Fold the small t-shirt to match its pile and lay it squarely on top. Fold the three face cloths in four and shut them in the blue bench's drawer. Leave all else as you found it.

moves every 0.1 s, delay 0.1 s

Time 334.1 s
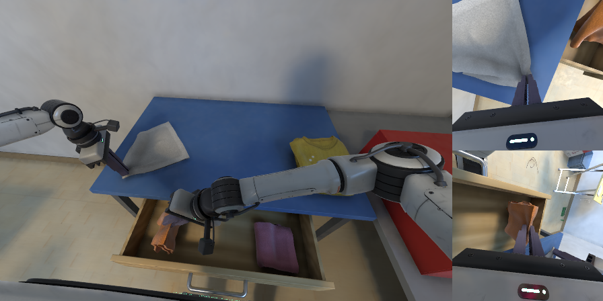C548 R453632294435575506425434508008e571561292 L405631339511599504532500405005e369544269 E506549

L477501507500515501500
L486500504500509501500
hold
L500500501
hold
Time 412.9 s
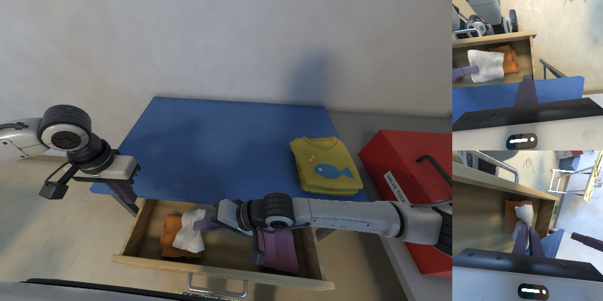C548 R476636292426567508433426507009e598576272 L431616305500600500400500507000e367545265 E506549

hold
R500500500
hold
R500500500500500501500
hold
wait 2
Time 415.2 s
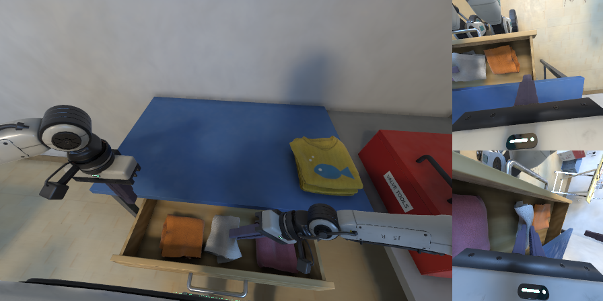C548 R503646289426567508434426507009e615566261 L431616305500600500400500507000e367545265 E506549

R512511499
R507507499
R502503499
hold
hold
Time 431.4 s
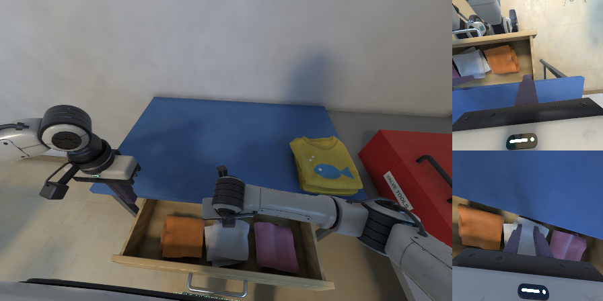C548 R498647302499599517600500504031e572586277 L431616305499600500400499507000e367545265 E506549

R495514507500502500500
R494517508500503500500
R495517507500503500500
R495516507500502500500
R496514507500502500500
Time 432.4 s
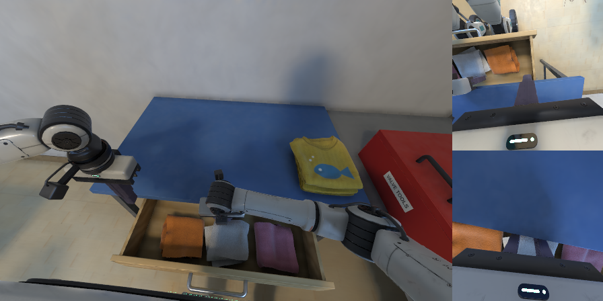C548 R495662309500598517600500497031e566589275 L431616305499600500400499507000e367545265 E506549

R500507501500500500496
R500505500500500500508
R500503500
hold
hold
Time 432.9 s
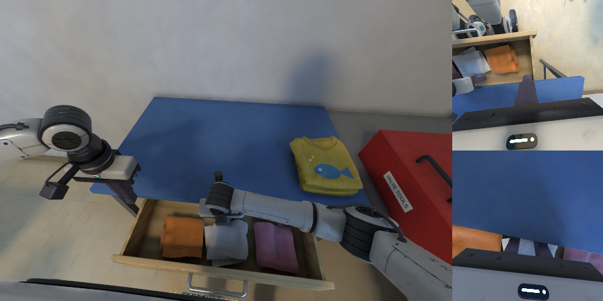C548 R494663309501598517600500497029e565590275 L431616305500600500400500507000e367545265 E506549

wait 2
R502502500500500500496
R503502500500500500492
R503503500
R504503500500500500490
R505502500
R503502500500500500494
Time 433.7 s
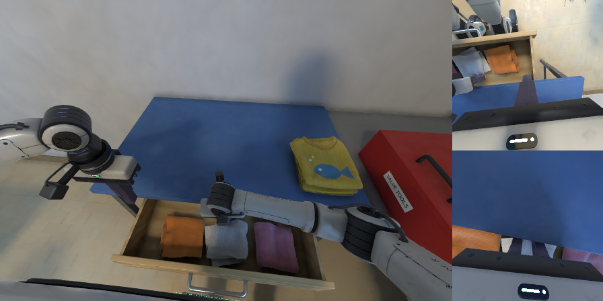C548 R495663309501598518600500497019e566590275 L431616305500600500400500507000e367545265 E506549

R504503500
R503502499500500500496
R504502499
R503503500499500500495
R504502500499500500495
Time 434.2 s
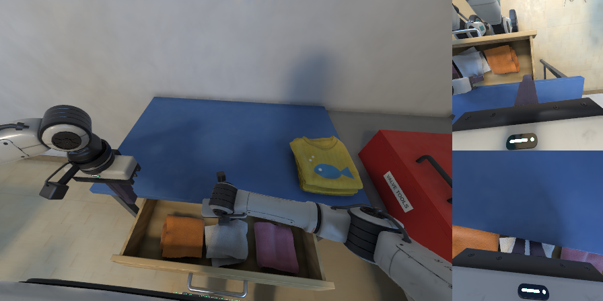C548 R497663309501598518600500497004e567590275 L431616305500600500400500507000e367545265 E506549

R504502500
hold
hold
hold
R502497498
R501492496
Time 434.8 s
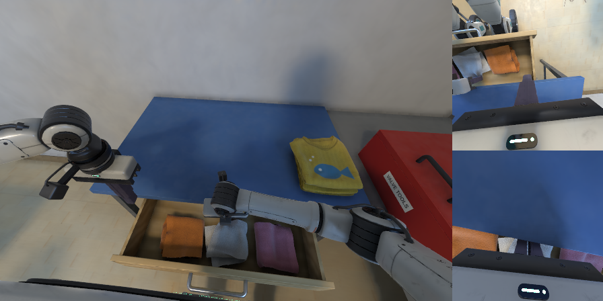C548 R497663309500599517600500497004e568590275 L431616305500600500400500507000e367545265 E506549

R498489496500499500500
R497488496500498500500
R495487495500496500500
R494488494499494500500
R493489494499493500500
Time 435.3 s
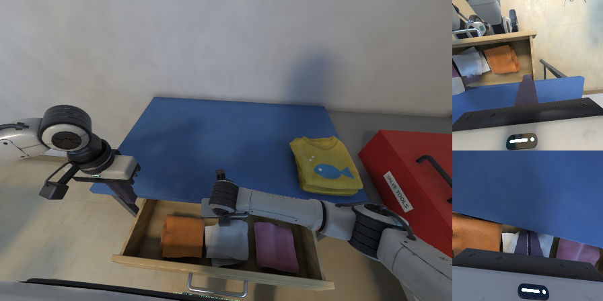C548 R496657306500599517600500502004e569588276 L431616305499600500400500507000e367545265 E506549

R492491495499493500500
R491494495498493500500
R491497496497493500500
R493500497497493499500
R494503498498494499500
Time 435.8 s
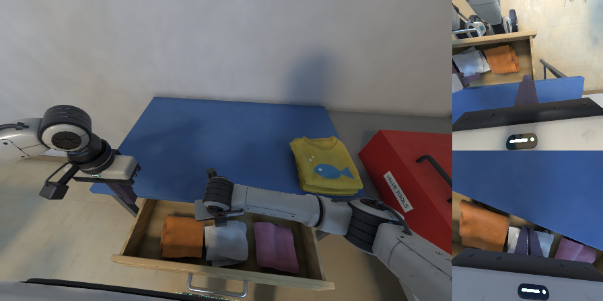C548 R491654304498599513599500515004e567587278 L431616305499600500400499507000e367545265 E506549

R496506499499495500500
R497507500499497500500
R499509500498498500500
R500509500499498500500
R501507501
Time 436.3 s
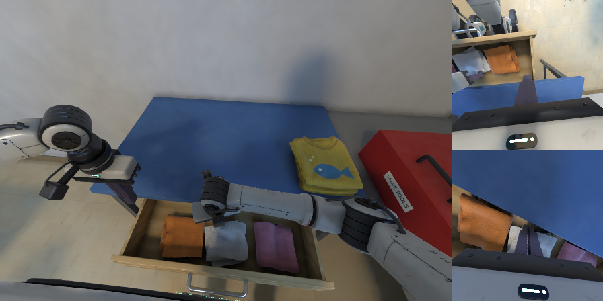C548 R490657303498599510598500522004e564587278 L431616305500600500400500507000e367545265 E506549

hold
hold
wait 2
R500503499
R500506499
R500507499
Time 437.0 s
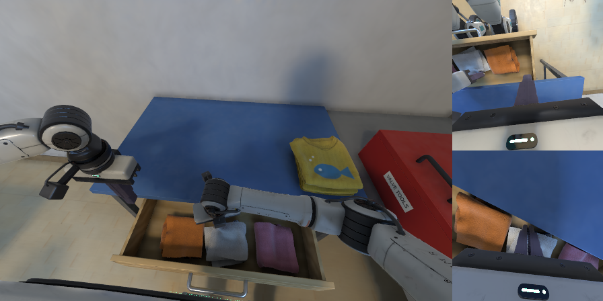C548 R490659303498599511597500522004e564587278 L431616305500600500400500507000e367545265 E506549

R500506500
R500504500
hold
hold
R499500500500500500506
R497500499500500500512
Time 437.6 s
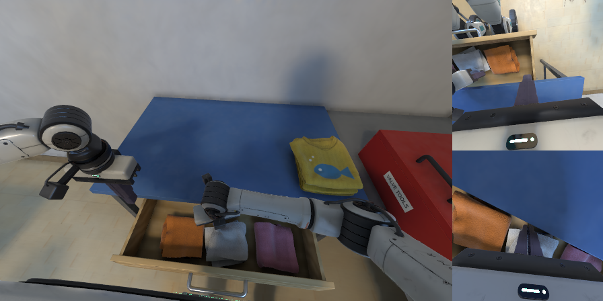C548 R490661303498599510597500522004e564588277 L431616305500600500400500507000e367545265 E506549

R496501499
R496501499500500500518
R496500499
R497500499500500500508
R497500500
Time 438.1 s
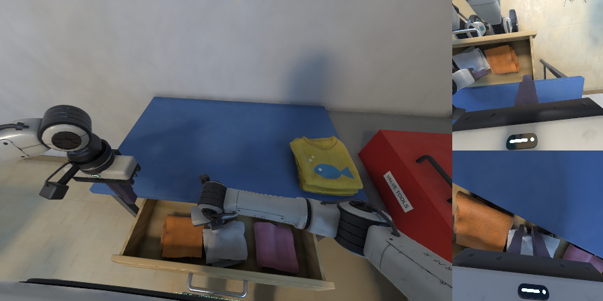C548 R488661303498599510597500522027e562588277 L431616305499600500400500507000e367545265 E506549

R497500500500500500504
R497500499
hold
R499501500
hold
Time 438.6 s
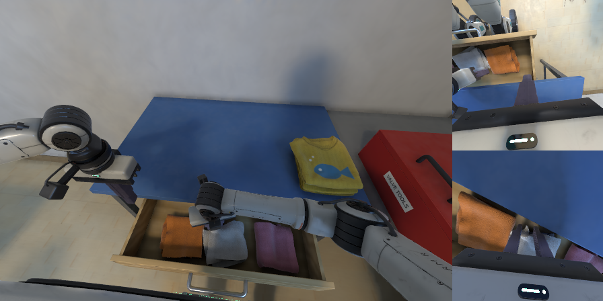C548 R487661302498599510597500522031e561588277 L431616305500600500400500507000e367545265 E506549

hold
hold
R500495500
R500489500500500500503
R501486499500500500503
R502485498499500500509
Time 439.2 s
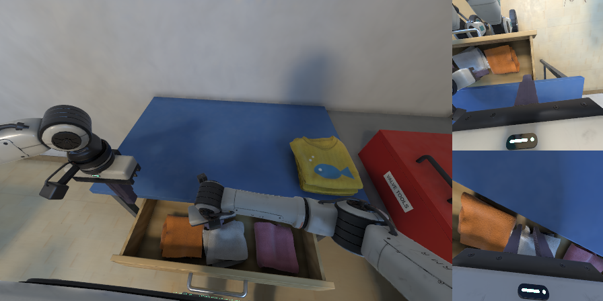C548 R487659302498599511597500522031e561587278 L431616305500600500400500507000e367545265 E506549

R503483496499502500500
R505480495498504500516
R506477494497505500500
R507476493497505499508
R508476492498506499500
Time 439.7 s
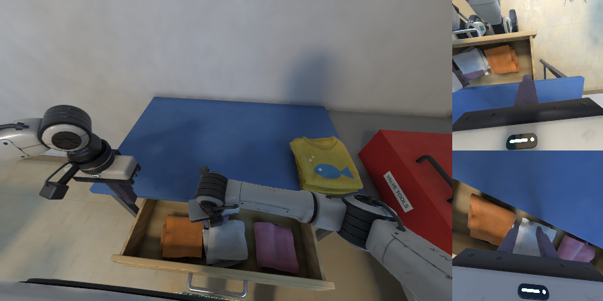C548 R489649300498600508598501518047e564585279 L431616305500600500400500507000e367545265 E506549

R507478492498505499500
R504486495498503499500
hold
R500500500500500500500
hold
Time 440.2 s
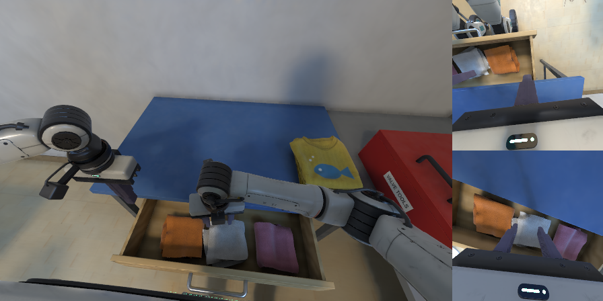C548 R492640297500600505599500511055e565583281 L431616305500600500400500507000e367545265 E506549

hold
R507498492498501500493
R515495484497503500487e516498499
R520494481496503500500e521492502
R520494481496503499480e521490503
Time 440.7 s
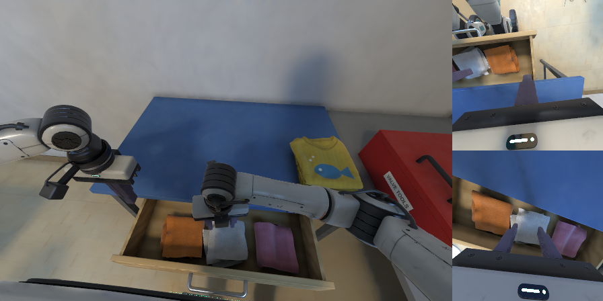C548 R495639294499600503600500509055e569583280 L431616305500600500400500507000e367545265 E506549

R519495479496503499500e519493500
R519496478496503500492e520495498
R520498477496504500500e520498495
R520499476497504499491
R520500474498504499500
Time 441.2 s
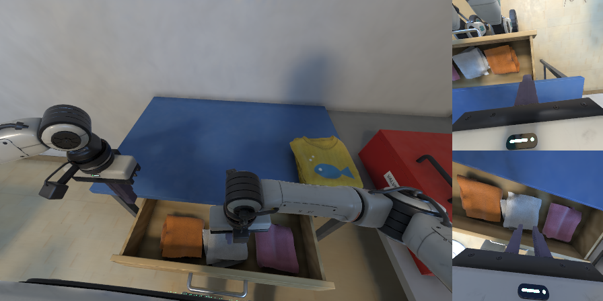C548 R505636283499600497600501503027e580580279 L431616305500600500400500507000e367545265 E506549

R520501473498504500492
R520501473498504500500
R518502473498503500497
R516503472499503499500
R514504472499504499495
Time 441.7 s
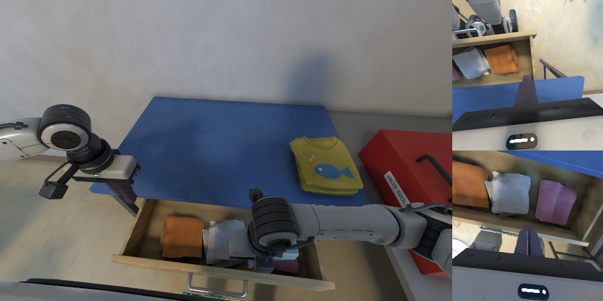C548 R516637268499600494600501496004e591582272 L431616305500600500400500507000e367545265 E506549

R512505475499504500500
R509508478500503500500
R506512485
R504516491501500499500
R502519496502500499500
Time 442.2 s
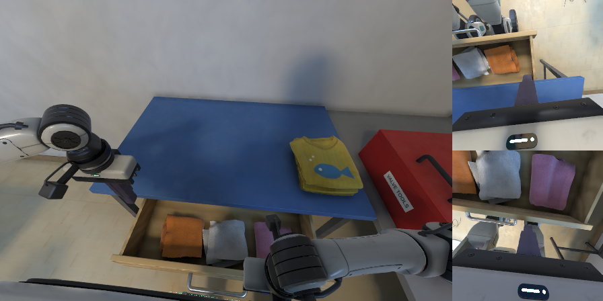C548 R522641256499600494599500490000e596585265 L431616305500600500400500507000e367545265 E506549

R500519499502500500500
R500512500
R500504500501500500500
hold
R500500500
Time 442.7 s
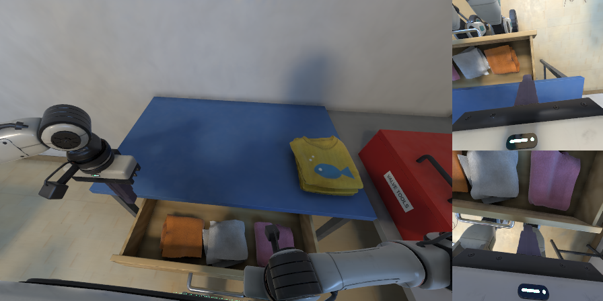C548 R522648255500600496599500490000e597587262 L431616305499600500400500507000e367545265 E506549

R500500501
R500501504501500500500
R501501507502500500500
R501501509502500500500
R501500511503500500500
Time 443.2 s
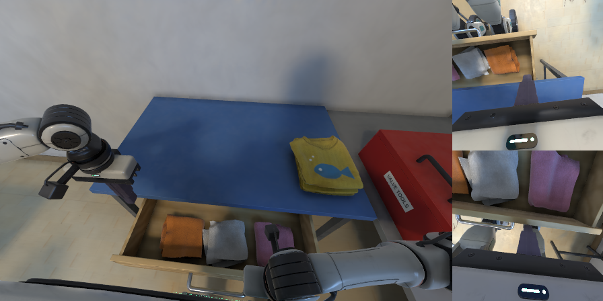C548 R522648256500600498599500490000e597587262 L431616305500600500400500507000e367545265 E506549

R501500512504500499500
R502500515505500499500
R502499521506501500500
R503499526507501500500
R503499528508501499500
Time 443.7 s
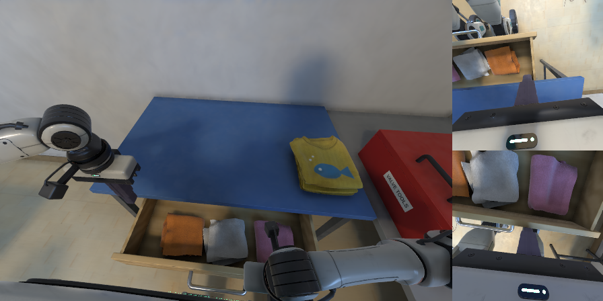C548 R523648260500600502600500490000e598586263 L431616305500600500400500507000e367545266 E506549

R503499529508501499500
R503499530509501499500
R503498531509501499500
R503498532509501499500
R504498533510501499500
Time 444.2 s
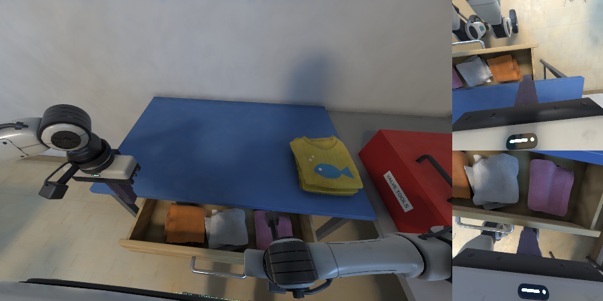C548 R524649269501599510600500490000e598585264 L431616305500600500400500507000e367545266 E506549

R504497532510500499500e501492506
R504497532510500499500e501492506
R504497533510501499500e501494505
R503497533509501499500
R503496533509501499500
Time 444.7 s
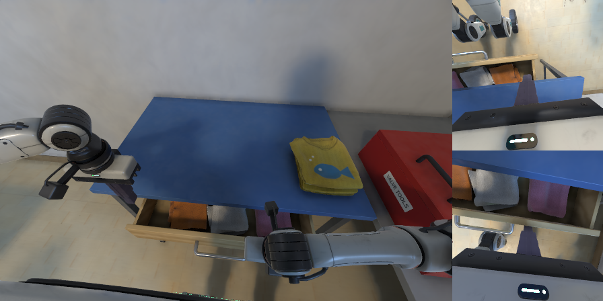C548 R525649280502598520600500490000e599582266 L431616305500600500400500507000e367545266 E506549

R503496532508501499500
R503496531508501500500
R503496530507501500500
R503496529507500499500
R503496528507500499500
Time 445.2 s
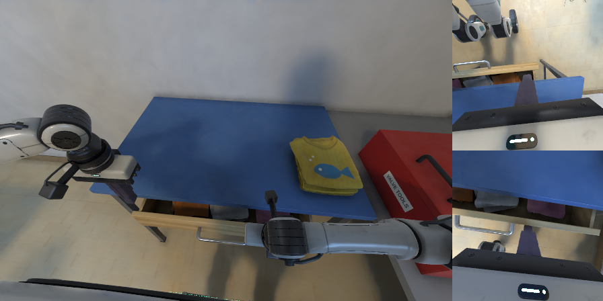C548 R526649291502596527600500490000e599580267 L431616305499600500400499507000e367545266 E506549

R503496526507501500500
R503495524506501500500
R503495523
R502495523
R502496522
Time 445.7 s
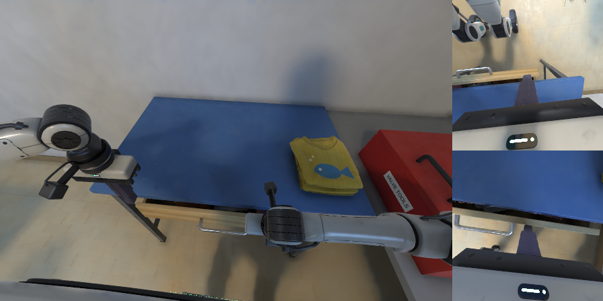C548 R527649298503595530600500490000e599579268 L431616305500600500400500507000e367545265 E506549

R502496521
R502496519
R502496517
R502496515
hold
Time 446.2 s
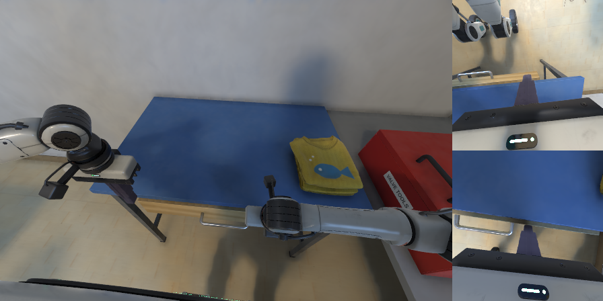C548 R527649302503595530600500490000e599578269 L431616305500600500400500507000e367545265 E506549

hold
hold
R501496513
R502496515
R502496516
R502496516
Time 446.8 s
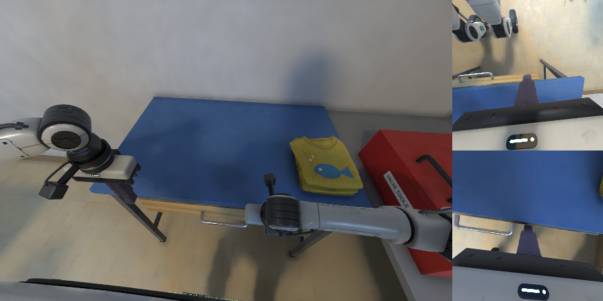C548 R527649304503595530600500490000e599578270 L431616305500600500400500507000e367545266 E506549

R502496515
R502496515
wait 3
R501496513
R501496514
R502496515
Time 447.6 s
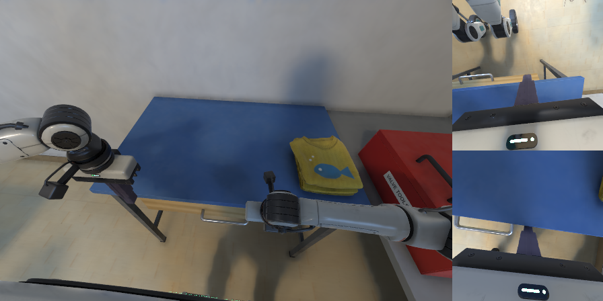C548 R527649305503595530600500490000e599578270 L431616305500600500400500507000e367545266 E506549

R502496516e500495504
R502496517
hold
hold
R501496509
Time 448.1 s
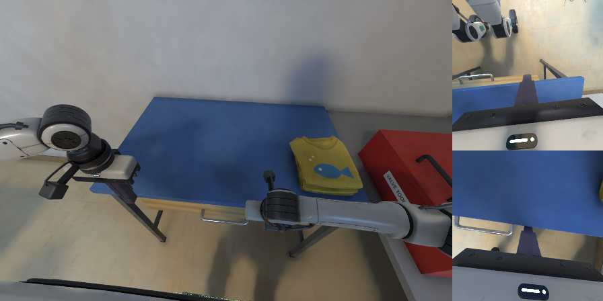C548 R527649306503596529600500490000e599577271 L431616305500600500400500507000e367545266 E506549

R500495501
R500493493
R500493485
R500493481499500500500
R500491481496500500500
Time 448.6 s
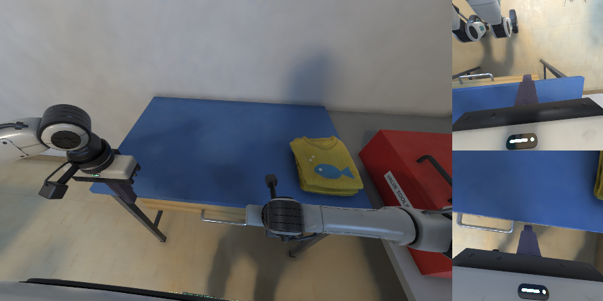C548 R527647302503594533599500490000e600577269 L431616305500600500400500507000e367545265 E506549

R501488482495500500500
R502486483495500500500
R502485485495500500500
R502484486494500501520
R502483489494500501500
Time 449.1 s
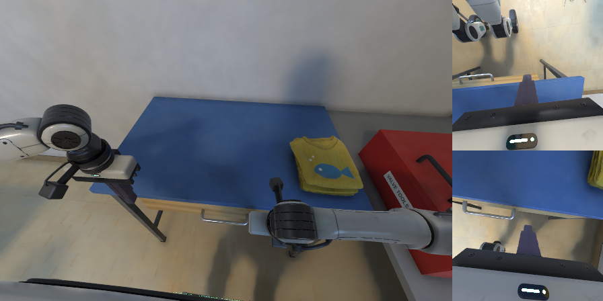C548 R528640293503597526599500490000e601576269 L431616305500600500400500507000e367545265 E506549

R502482492494500500540 L500500500500500500525
R501481494493500500500
R501480496493500501540 L500500500500500500540
R501481497494500501500 L500500500500500500540
R502482497494500500522e501488507 L500500500500500500540
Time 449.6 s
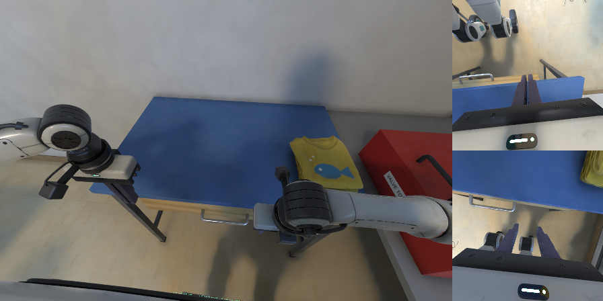C548 R529629288501599513599500490060e603571271 L431616305500600500400500507027e367545265 E506549

R501483498495500500500 L500500500500500500538
R500484500496500500523 L500500500500500500540
R500486501496500500500 L500500500500500500525
R500487503496500501523e501487506 L500500500500500500530
R500488502496500501500e501483507
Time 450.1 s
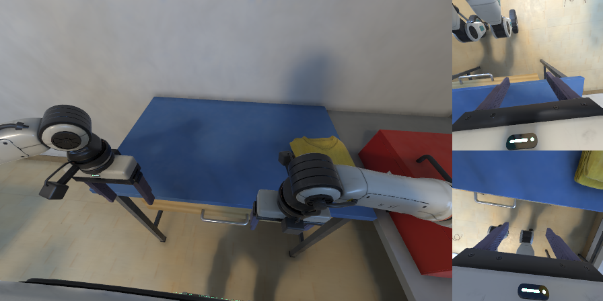C548 R529621288501600505599500490103e602567274 L431616305500600500400500507100e367545265 E506549

R501488502496500500500e502486506
R501493501e500492504
hold
hold
hold
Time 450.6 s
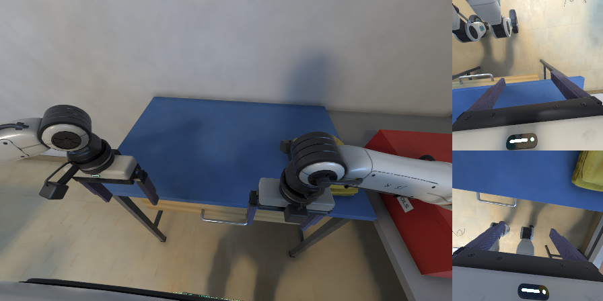C548 R530616288500600500599500490125e603561277 L431616305499600500400500507125e367545265 E506549

hold
hold
hold
hold
hold
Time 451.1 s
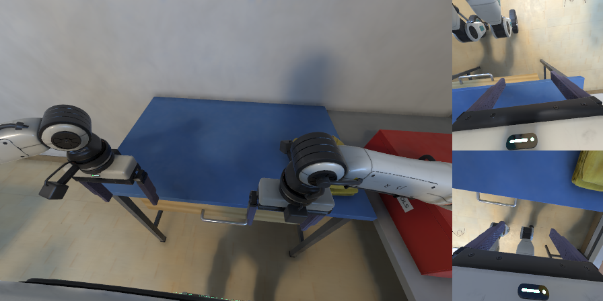C548 R530616288500600500599500490125e603561277 L431616305500600500400500507125e367545265 E506549

hold
hold
hold
hold
hold
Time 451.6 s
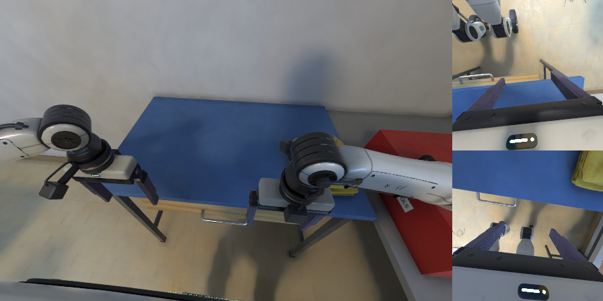C548 R530616288500600500599500490125e603561277 L431616305500600500400500507125e367545265 E506549

done
